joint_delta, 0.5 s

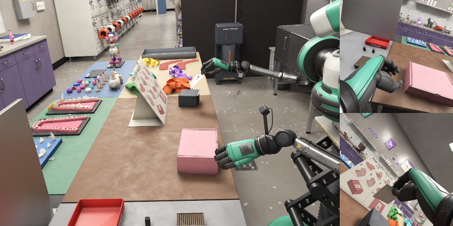R joints -15 49 34 107 92 -14 -49, 538 -508 1022, 83 -12 -54, 56 19 81, 0, tips 15 42 123, 20 52 126, 4 53 124, -12 46 120, -27 50 110. L joints -4 53 -3 135 30 -48 88, 483 187 938, 38 -67 -64, -89 -46 -4, 24, tips 15 -28 124, 21 -66 126, 4 -67 125, -13 -67 121, -27 -69 109. Torso joints 239. Base. Camera 564 1059 1476, 10 -91 -40, -99 -9 -5

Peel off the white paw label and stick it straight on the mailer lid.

R614546397643083329864501t502513495i500490496m500496498r500500500l500501500 L643581393417682583332501t500500500i500500500m500499500r500500500l500500500 T499 B500500500
